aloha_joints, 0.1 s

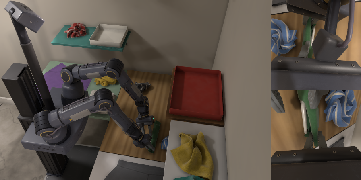R joints -25 77 -17 87 -127 20 56, 611 -50 773, 61 -4 -79, 79 -4 62, 13. L joints -20 72 -31 86 -95 -38 16, 572 37 800, 25 -53 -81, -94 5 -33, 35. Torso joints 567. Base. Camera 681 -927 2154, -13 70 -70, 99 16 -2
[-0.349, 1.258, -0.536, 1.499, -1.651, -0.664, 0.278, 0.31, -0.441, 1.351, -0.300, 1.517, -2.213, 0.355, 0.985, 0.11, 0.567, 0.000, 0.000, 0.000]

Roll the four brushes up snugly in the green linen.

[-0.371, 1.258, -0.557, 1.492, -1.687, -0.665, 0.339, 0.31, -0.440, 1.351, -0.300, 1.517, -2.214, 0.355, 0.985, 0.06, 0.567, 0.000, 0.000, 0.000]
